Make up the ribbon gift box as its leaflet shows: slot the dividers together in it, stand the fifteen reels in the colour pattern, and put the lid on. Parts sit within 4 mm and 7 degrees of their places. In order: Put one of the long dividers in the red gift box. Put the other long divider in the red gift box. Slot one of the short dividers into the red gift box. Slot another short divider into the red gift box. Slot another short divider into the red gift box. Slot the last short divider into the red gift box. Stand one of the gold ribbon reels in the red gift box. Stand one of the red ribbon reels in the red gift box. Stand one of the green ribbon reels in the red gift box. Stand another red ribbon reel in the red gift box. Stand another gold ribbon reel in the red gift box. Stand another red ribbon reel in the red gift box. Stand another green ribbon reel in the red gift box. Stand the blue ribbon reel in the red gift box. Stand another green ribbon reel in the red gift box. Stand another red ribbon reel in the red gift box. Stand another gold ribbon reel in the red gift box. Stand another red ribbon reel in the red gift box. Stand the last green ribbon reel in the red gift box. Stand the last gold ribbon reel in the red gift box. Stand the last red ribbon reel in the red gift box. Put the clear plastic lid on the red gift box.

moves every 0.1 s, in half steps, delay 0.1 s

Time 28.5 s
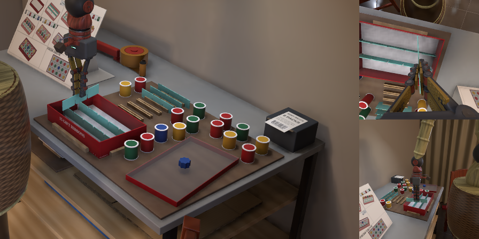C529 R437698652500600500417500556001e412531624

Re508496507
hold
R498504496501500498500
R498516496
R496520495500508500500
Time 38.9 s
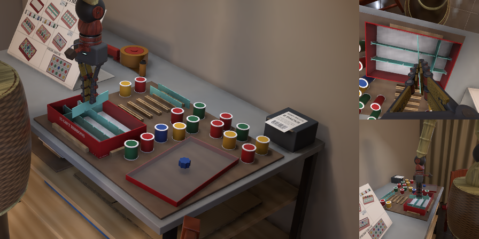C529 R447698642500600500417500555001e418531617

R499520497500516500500
R499510497500526500500
R499506497501530498500
R499506497501530498500
R498510499502520501500
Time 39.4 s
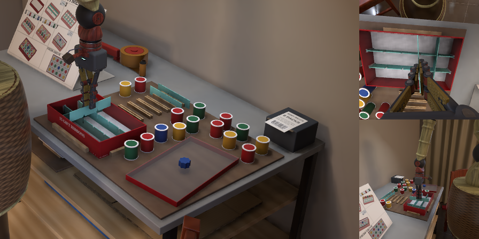C529 R446702642500600500427500568001e420534620

R498514499
R499522497500500500500
R499528497
R498528499
R500526500501500498510
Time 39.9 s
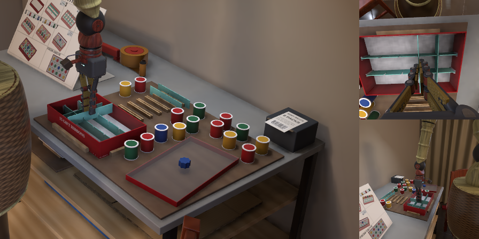C529 R446708642500600500433500574001e423539622

R501518498
R499512497500500500500
R498504496
hold
R500500500
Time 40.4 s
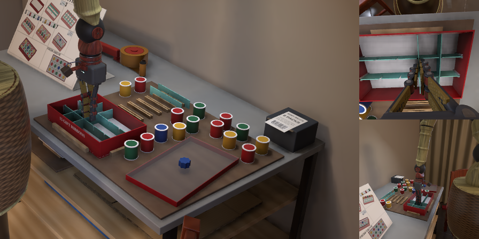C529 R446713642500600500433500574007e426543624

hold
hold
R499496497
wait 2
R499472497
R500448500500498500500
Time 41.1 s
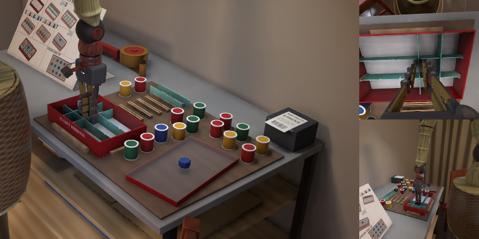C529 R446713642500600500433500574016e426543624

R509438505500488500500
R516446512500476500500
R532464525500468500500
R541482533500464500500
R547492539500462500500
